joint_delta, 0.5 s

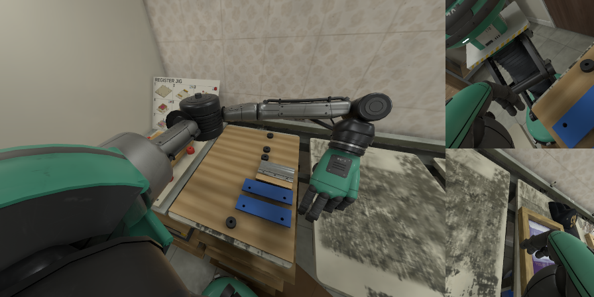R joints 12 42 16 127 43 -94 14, 444 -332 955, 2 -2 -100, 100 -1 2, 96, tips 15 -12 123, 21 106 124, 4 106 125, -13 107 122, -28 104 102. L joints 91 26 -83 90 120 -106 -104, 376 71 945, -1 0 -100, 99 10 -1, 58, tips 15 -10 124, 24 -83 125, 6 -84 125, -10 -40 66, -21 -39 59. Torso joints 229. Base. Head 42 35. Camera 111 86 1291, 53 53 -66, 66 -75 -7

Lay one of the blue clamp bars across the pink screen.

R497499504498502502496500t500500500 L501496500498500500503499t500500500i500500500m500500500r500500500l500500500 B493512608
